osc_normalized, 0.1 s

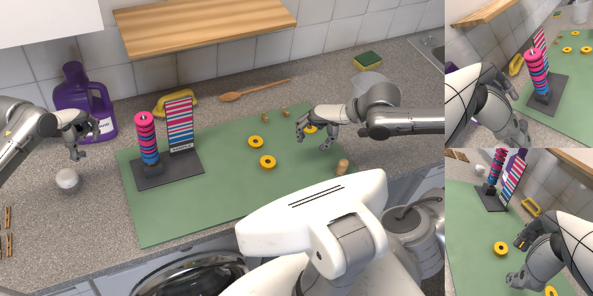R 503 -339 170, 2 16 -99, 81 58 11, 46, tips 13 20 134, 25 81 135, 7 82 135, -11 44 71. L 653 234 245, -18 -19 -97, -72 69 0, 23, tips 15 -23 122, 17 -78 124, 7 -48 80, -11 -44 71. Camera -78 221 1054, 57 -28 -77, -41 -91 3

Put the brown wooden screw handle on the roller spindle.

[-0.048, -0.128, -0.046, -0.048, -0.005, 0.095, 0.12, 0.000, 0.000, 0.000, 0.000, 0.000, 0.000, 0.000, 0.000, 0.000, 0.000, 0.000, 0.000, 0.000, 0.001, 0.000, 0.000, 0.000, 0.000, 0.56, 0.000, 0.000, 0.000, 0.000, 0.000, 0.000, 0.000, 0.000, 0.000, 0.000, 0.000, 0.000]
